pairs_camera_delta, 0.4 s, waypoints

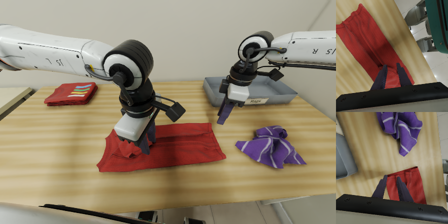R 216 22 465, 0 70 71, -34 67 -66, 34. L -61 105 368, -1 69 72, -34 68 -65, 34. Base. Head 9 46. Camera 449, 0 -70 -72

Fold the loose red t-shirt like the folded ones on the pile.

R: position x=-11 y=-9 z=+11 rotation rx=-0.1 ry=+9.3 rz=+9.5 grip=+4 | L: position x=+38 y=+4 z=-3 rotation rx=+0.4 ry=+9.4 rz=+9.4 grip=+4 | base forward=+0 left=+0 turn_left=+0.0
